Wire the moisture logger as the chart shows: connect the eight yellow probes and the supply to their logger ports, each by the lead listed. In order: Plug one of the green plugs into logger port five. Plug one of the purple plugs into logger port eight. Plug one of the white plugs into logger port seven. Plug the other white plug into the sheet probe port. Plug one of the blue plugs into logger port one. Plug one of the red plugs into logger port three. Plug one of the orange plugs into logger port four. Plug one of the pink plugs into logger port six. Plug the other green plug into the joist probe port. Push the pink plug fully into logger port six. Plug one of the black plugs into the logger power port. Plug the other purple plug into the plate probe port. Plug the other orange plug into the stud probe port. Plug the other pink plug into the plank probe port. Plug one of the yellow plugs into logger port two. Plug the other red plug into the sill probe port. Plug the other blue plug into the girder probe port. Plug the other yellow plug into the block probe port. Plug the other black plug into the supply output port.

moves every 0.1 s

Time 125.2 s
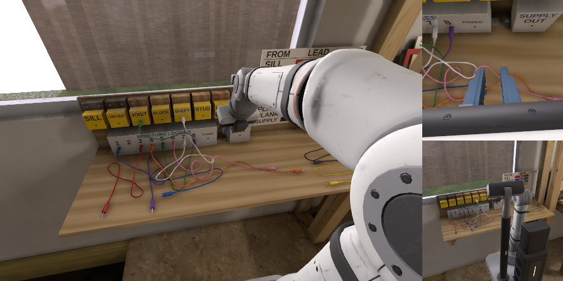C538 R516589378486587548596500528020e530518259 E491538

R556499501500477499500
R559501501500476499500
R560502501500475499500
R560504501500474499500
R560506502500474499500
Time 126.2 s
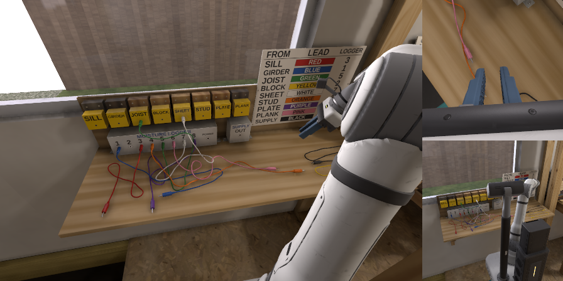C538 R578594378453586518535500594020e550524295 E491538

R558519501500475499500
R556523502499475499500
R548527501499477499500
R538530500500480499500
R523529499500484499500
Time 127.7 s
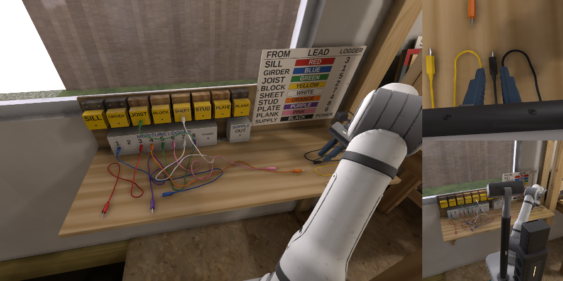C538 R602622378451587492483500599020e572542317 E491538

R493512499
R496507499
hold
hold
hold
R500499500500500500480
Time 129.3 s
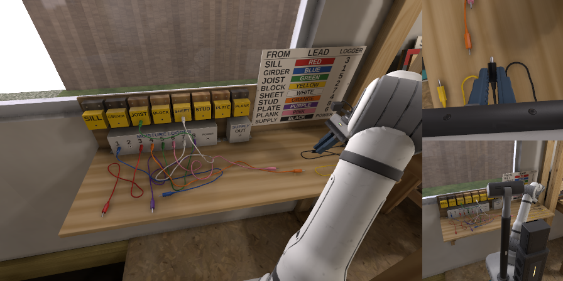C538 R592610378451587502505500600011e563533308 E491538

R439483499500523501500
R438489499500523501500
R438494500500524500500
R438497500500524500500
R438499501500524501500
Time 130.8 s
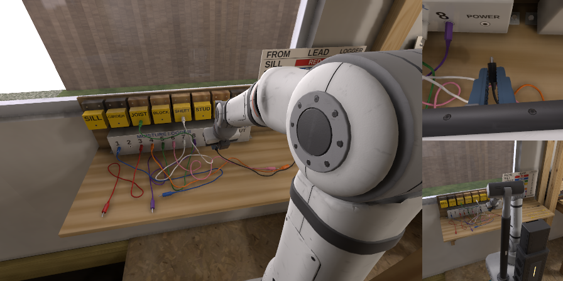C538 R501614389488587548597500526011e526519281 E491538

R485511524500510500500
R494505517501506501500
R498501508
hold
hold
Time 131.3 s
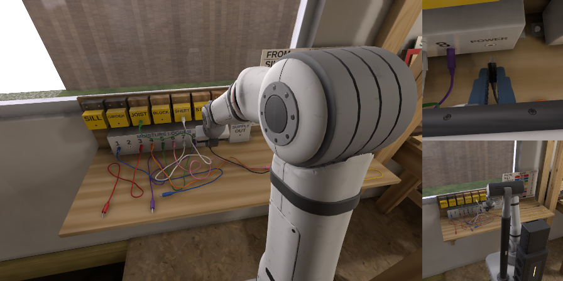C538 R497617396492587549599500516011e523520289 E491538

hold
R499499506
R499497511
R499498511
R499499507
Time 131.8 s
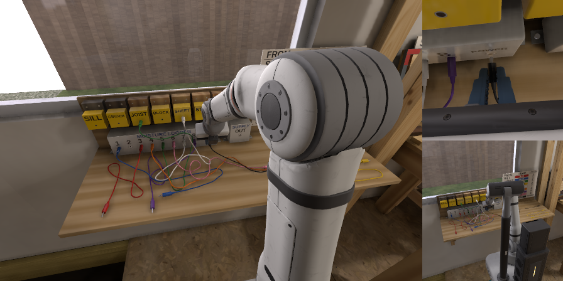C538 R497617399492587549599500516011e523521292 E491538

R499500506
R499500505
R499501506
R499501508
R498502511
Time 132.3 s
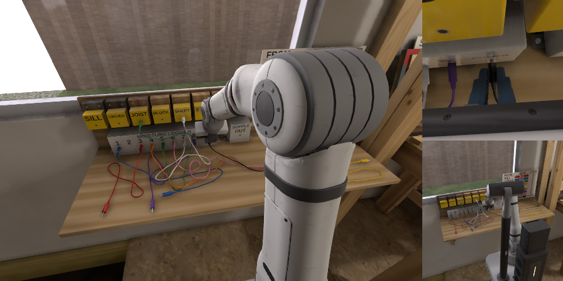C538 R497617401492587548599500516011e522521294 E491538

R498501513
hold
hold
hold
R500499504
R500498500
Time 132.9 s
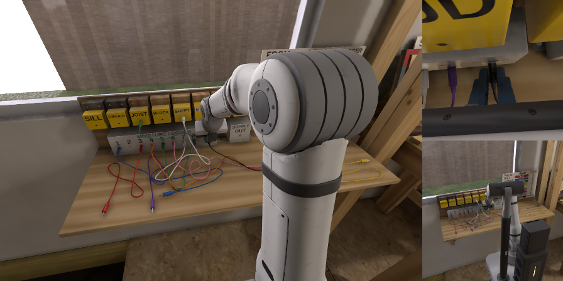C538 R496617402492588548599500516010e522522295 E491538

R500498499
hold
hold
R501499499500500500510
R501499499500500500509
hold
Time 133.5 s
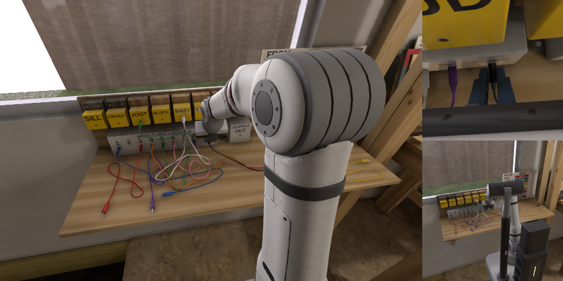C538 R496617402492587549599500516013e522521294 E491538

hold
hold
hold
R500496496498499499500
R501488489495497499500
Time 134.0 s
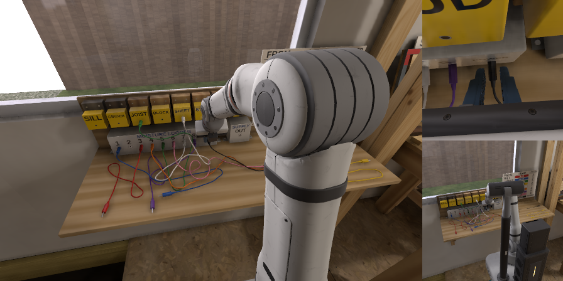C538 R497616401492588547599499517019e522521293 E491538

R500478482493488498500
R499469479490473497500
R495465477490463496500
R491464473492458496500
R486466468495455496500
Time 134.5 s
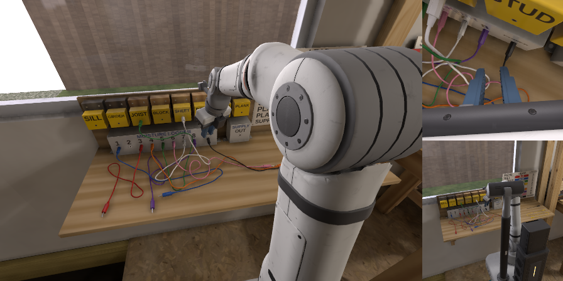C538 R494599388478594525574499568019e525519286 E491538

R482470464498454498500
R477476462499454499500
R474483459500455500500
R472490459500455500500
R471496459499454500500
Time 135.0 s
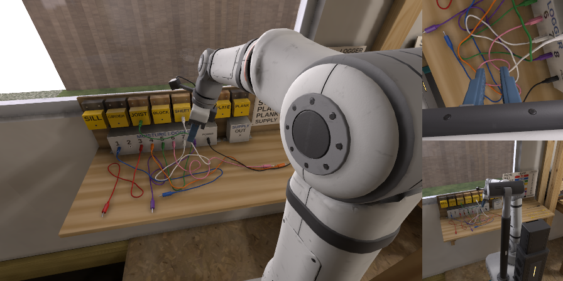C538 R481589367469595501500499600019e526518279 E491538

R469501460499454500500
R469507461499454500500
R470512462499454500500
R470516465499455501500
R471520468498455502500
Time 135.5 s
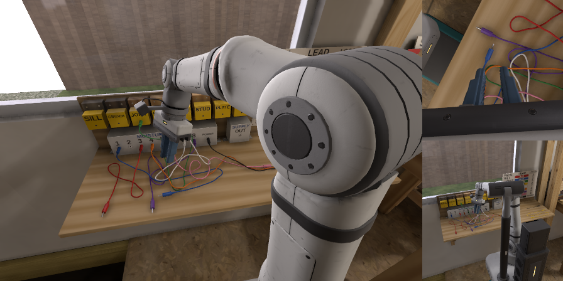C538 R465595348479595476425500566019e522519282 E491538

R472524470496455503500
R475529475493456503500
R479532481490459503500
R485532488489464502500
R492528495490471501500
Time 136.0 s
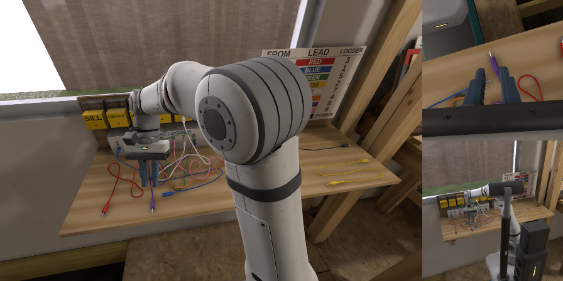C538 R454610338502589454400501498019e508524295 E491538

R498519499493481501500
R500509500497492500500
hold
R500500499500500500500
hold
hold
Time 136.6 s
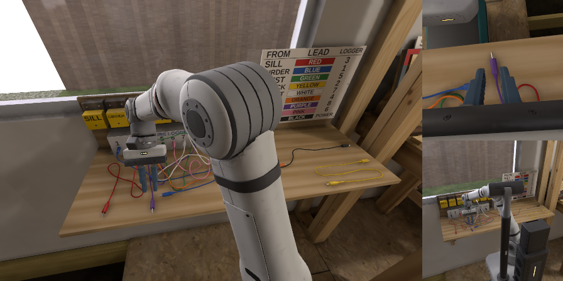C538 R454614337508586450401500486019e503527300 E491538

R500509499500498500500
R500520498500495500500
R500524496500494500500
R501522494500495500500
R502517493
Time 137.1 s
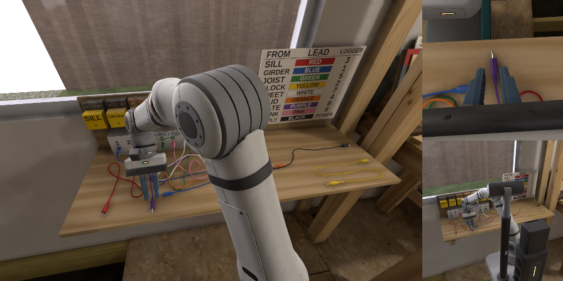C538 R454623336511586451402500478019e500528302 E491538

R501512494
R501506496
hold
hold
R500500500501500500480
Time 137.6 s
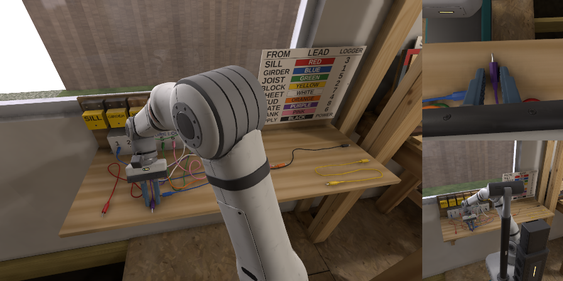C538 R454626334512586451402501478019e500528302 E491538

hold
R500500500500500500500
hold
R500498500
R499489501500504500500
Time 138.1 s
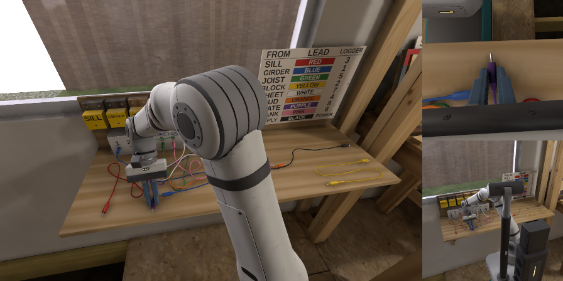C538 R454625334512586451402501478011e500528302 E491538

R499479502500511500500
R500473500500524500500
R503472498500537500500
R508473500500544500500
R512474504500545500500
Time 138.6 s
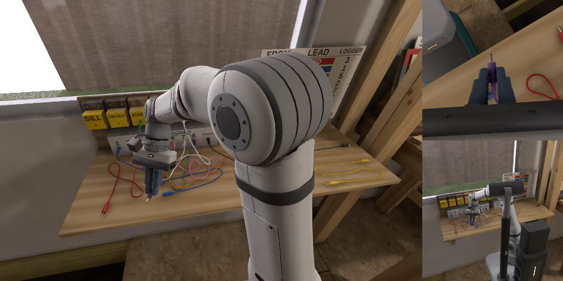C538 R456612334483587453407501536011e511523293 E491538

R515478509500544500500
R518480512500544500500
R520483515500544500500
R521485516500544500500
R522487518500545499500
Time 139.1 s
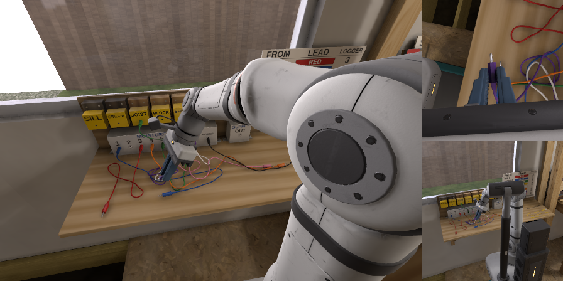C538 R466602342454587481463500593011e526518275 E491538

R524488519500545499500
R525489521500545500500
R525490522500544500500
R526491522500544499500
R527491522500545499500
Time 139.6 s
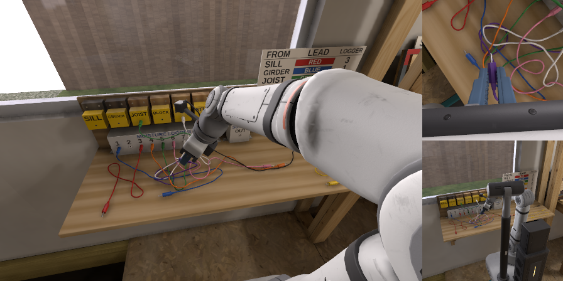C538 R480597353455587521544500590011e533518257 E491538

R527492522500545499500
R528493522500545499500
R527494522500544499500
R527494522500542499500
R531494528500534499500
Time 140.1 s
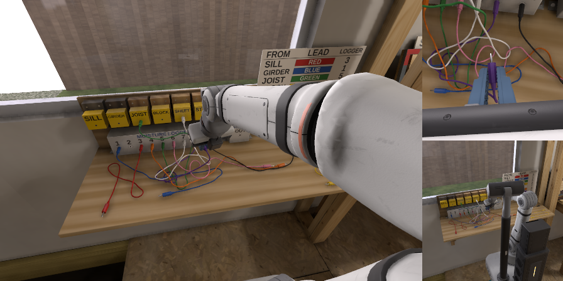C538 R495593365484587547595500532011e535519252 E491538

R535492534501524500500
R536492542501513500500
R534493547
R526496549
R517497545
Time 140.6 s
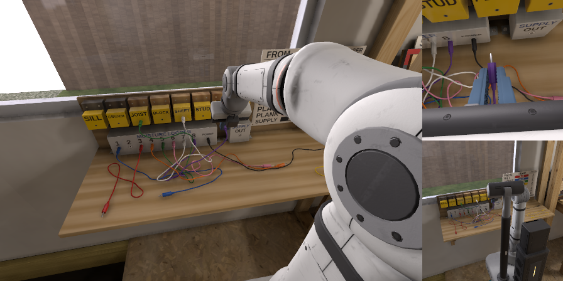C538 R511590387492587549599500516011e530518267 E491538

R506499537
R500500528
R498500516
R499500505501500500500
hold
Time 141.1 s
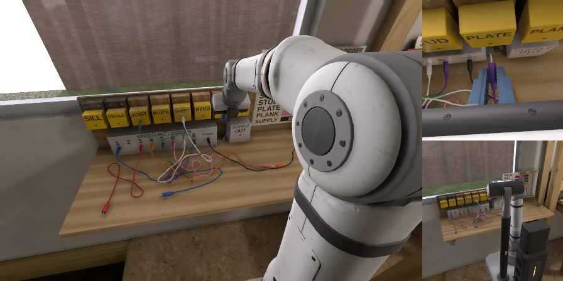C538 R512590397492586550599500516011e528518278 E491538

hold
R499500505
R499501509
R499501510
R499500507
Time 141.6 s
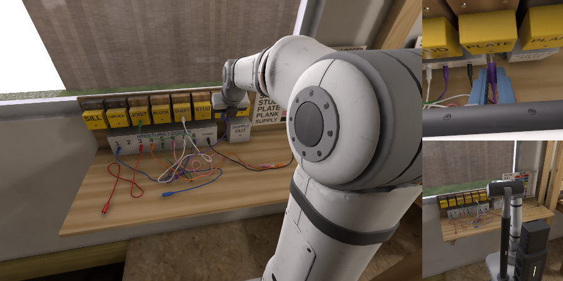C538 R511590400492586550599500516011e528518281 E491538

R499500505
R499500506
R499500508
R498500510
R498501512
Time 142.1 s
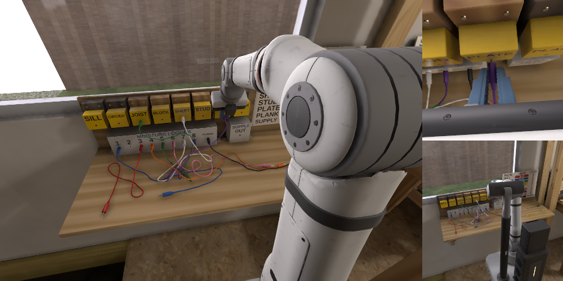C538 R511590404493587549599500516011e527519285 E491538

R498501512
R498502511
hold
hold
R499500503
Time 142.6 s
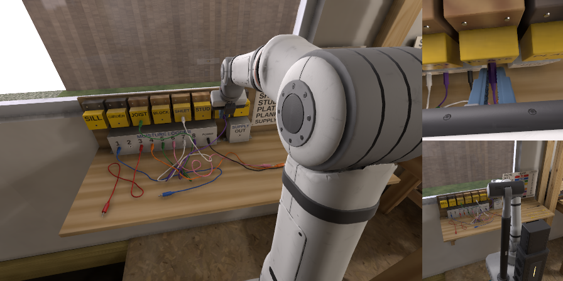C538 R511590405493587549599499516011e527519287 E491538

R500499500
R500499499
hold
R500499499
hold
R500499499500500500510
R500499499500500500509
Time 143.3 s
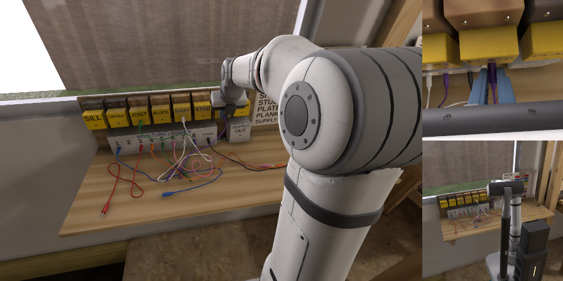C538 R511590404492586550599499516013e527519285 E491538

hold
hold
R500499499
R502492493500502500500
R504485486500505500500
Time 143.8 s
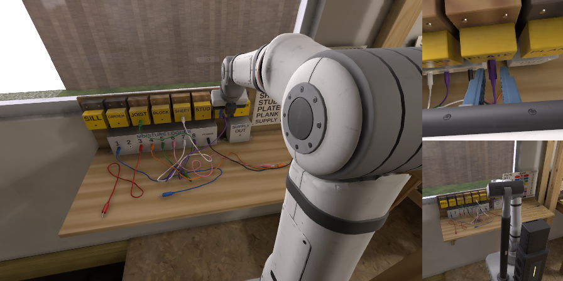C538 R511588402494586550599499514020e527519283 E491538

R507483480500512500500
R511486477500521500500
R517491477500525500500
R521496477500526500500
R524502478499526500500
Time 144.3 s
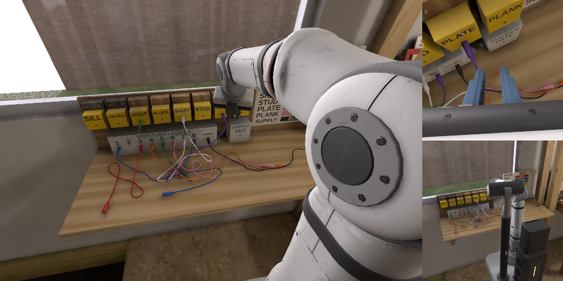C538 R519583390513586549597500474020e529518272 E491538

R524506479499526500500
R525510480499526500500
R524513482500526500500
R523516484500526500500
R522519485499526500500
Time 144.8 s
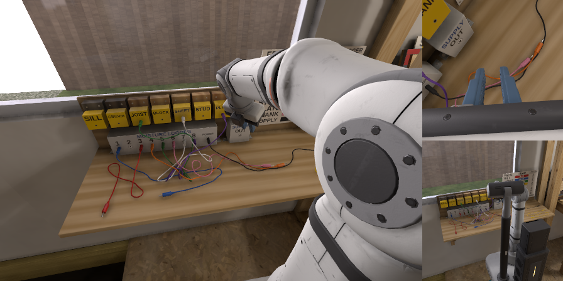C538 R532589381534586538574500433020e529518269 E491538

R521522487499526500500
R519524488499526500500
R516525489500526500500
R513526491500526499500
R511528492500526499500
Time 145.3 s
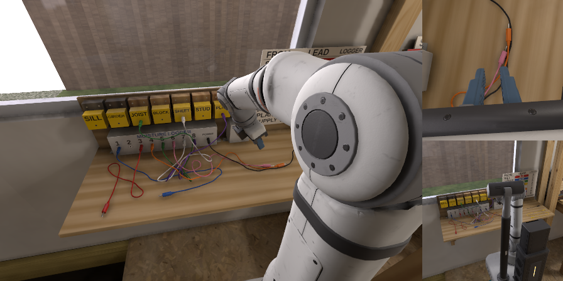C538 R541603375548586517534500406020e528518278 E491538

R509528494499525500500
R508526495500522501500
R506522497500518500500
R504513498500511500500
hold
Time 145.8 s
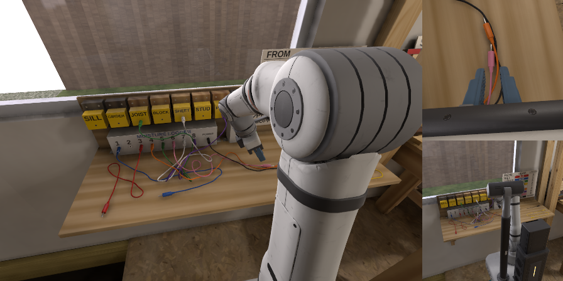C538 R544613373550586502503500400020e526520290 E491538

hold
hold
R511503501500494500497
R524507502500488500500
R533510502500484500500
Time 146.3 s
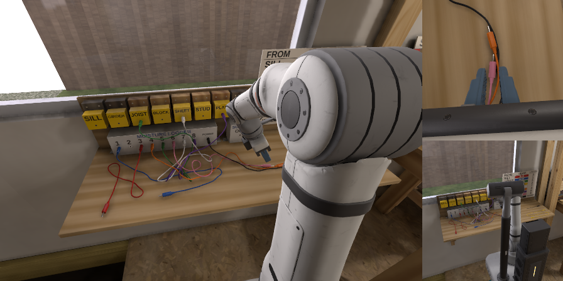C538 R551615373550587507515500401017e527520288 E491538

R535512502500484500500
R531515503500488500500
R524517504501494499500
R515517503
R509513502
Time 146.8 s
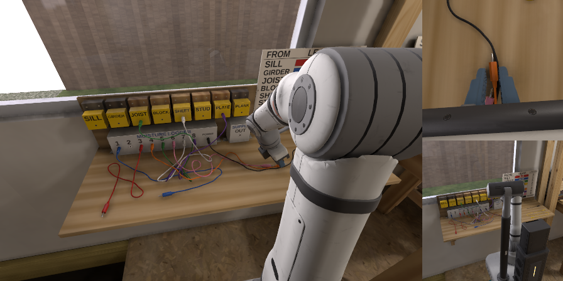C538 R564624375548586514529500404017e530520289 E491538

R504507501500500500500
hold
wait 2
R500500500500500500483
hold
hold
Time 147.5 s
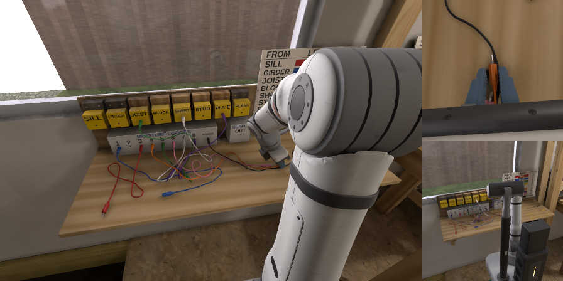C538 R564625375548586514529500404012e531520291 E491538

hold
R500499500
R499493500
R498486499
R496479499
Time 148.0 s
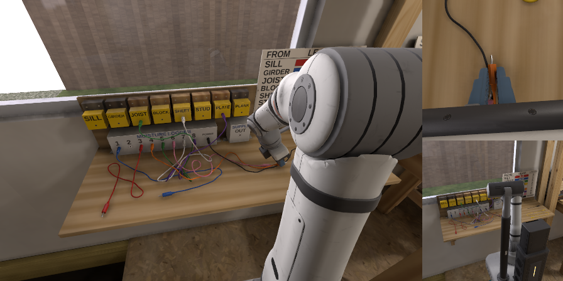C538 R564622375548586515529500404010e531520289 E491538

R496476499
R496476499
R496479499
R497488499
hold
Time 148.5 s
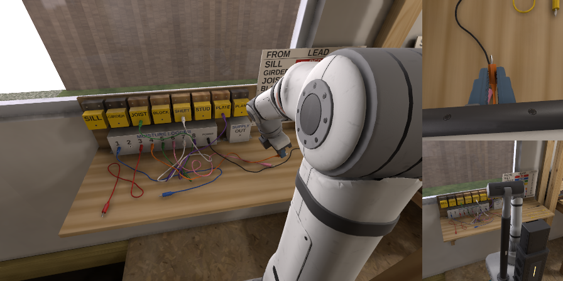C538 R562611374548586514529500404010e530519283 E491538

hold
R500498500500499500500
R497489500500495500500
R492479500500490500500
R482472499500484500500
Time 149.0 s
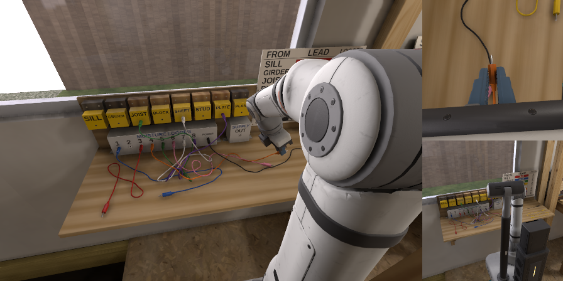C538 R560607374547586518536500407010e530518279 E491538

R472468500500479500500
R463468500500476500500
R457471501500475500500
R453475502500474500500
R451478503500474500500
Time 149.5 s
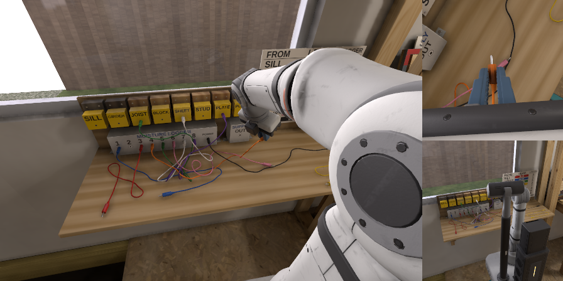C538 R540591375536586536572499430010e530518264 E491538

R450482504500474501500
R449485505500474501500
R448488508501474501500
R447491511501475501500
R447497515500475500500
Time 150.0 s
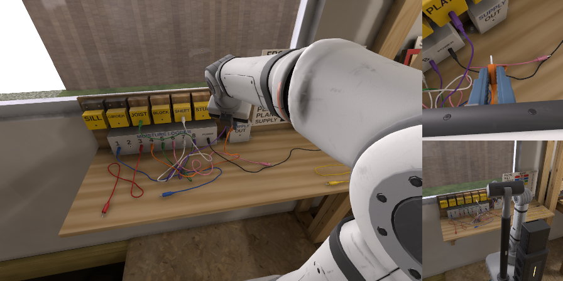C538 R513584378516586549596499470010e531518262 E491538

R450503520500474500500
R458510525500475501500
R469515529500478501500
R481513529501483501500
R490509524501489501500
